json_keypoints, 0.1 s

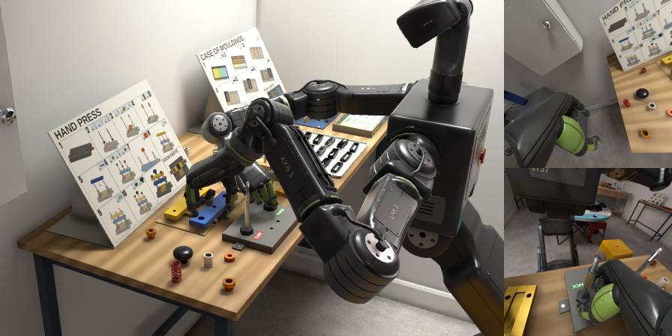R 401 17 48, -26 -33 -91, -80 60 1, 23, tips 15 20 124, 15 74 125, 7 44 74, -10 41 66, -21 39 60. L 343 420 230, 0 -1 -100, -94 -34 0, 26, tips 15 -18 124, 15 -75 125, 6 -43 74, -10 -40 66, -22 -39 60. Base. Camera -176 1340 828, 39 -81 -43, -90 -44 2
{"right": {"points": [432.0, 56.8, 156.5, 417.9, 4.3, 47.4, 383.4, 30.5, 47.8], "thumb": [15.0, 20.4, 124.0], "index": [14.8, 73.7, 125.3], "middle": [6.6, 43.9, 73.6], "ring": [-9.9, 40.6, 66.0], "little": [-21.4, 39.0, 59.7]}, "left": {"points": [342.6, 421.3, 350.4, 321.1, 412.1, 230.5, 364.4, 428.0, 230.4], "thumb": [15.2, -18.2, 124.4], "index": [15.0, -75.4, 125.4], "middle": [6.4, -43.4, 74.4], "ring": [-9.8, -40.2, 65.8], "little": [-21.7, -39.3, 59.8]}, "base": [0.0, 0.0, 0.000]}

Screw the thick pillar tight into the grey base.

{"right": {"points": [409.7, 67.4, 154.3, 422.0, 13.4, 45.7, 379.4, 21.0, 45.6], "thumb": [14.8, 20.5, 124.0], "index": [14.7, 73.4, 125.3], "middle": [6.6, 44.0, 73.8], "ring": [-9.9, 40.6, 65.4], "little": [-20.7, 39.6, 59.1]}, "left": {"points": [342.5, 421.2, 350.3, 321.2, 412.1, 230.4, 364.4, 427.9, 230.3], "thumb": [15.0, -17.6, 124.6], "index": [15.1, -75.8, 125.3], "middle": [6.4, -43.4, 74.5], "ring": [-9.9, -40.1, 65.7], "little": [-21.5, -39.3, 59.9]}, "base": [-0.1, -0.2, 0.000]}
